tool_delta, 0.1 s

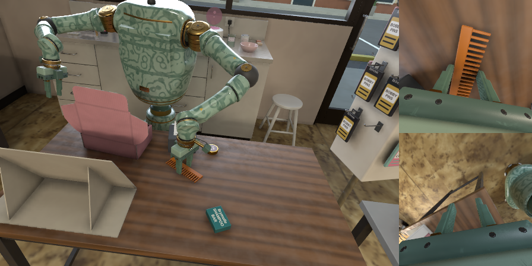R -610 535 999, -10 98 -18, 41 20 89, 40. L -8 668 716, -1 100 1, -63 0 -78, 47. Base. Camera 686, 5 57 82, 100 -8 0

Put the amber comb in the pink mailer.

L500500493500500500496 B500500500
